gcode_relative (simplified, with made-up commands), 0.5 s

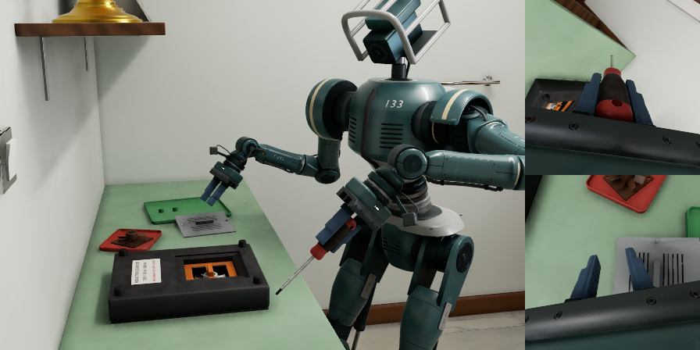R 310 -500 119, 65 -15 -74, -13 -99 8, 36. L 565 265 260, 61 -36 -70, 77 7 63, 31. Base. Camera 1336 992 659, -62 -74 -25, -77 64 -1

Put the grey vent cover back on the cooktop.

T1 G91 G1 X-37.7 Y-53.6 Z-15.3 A-0.9 B-0.1 C-11.2 S35.6
T2 G91 G1 X0.0 Y0.0 Z0.0 A0.0 B0.0 C0.0 S0.4
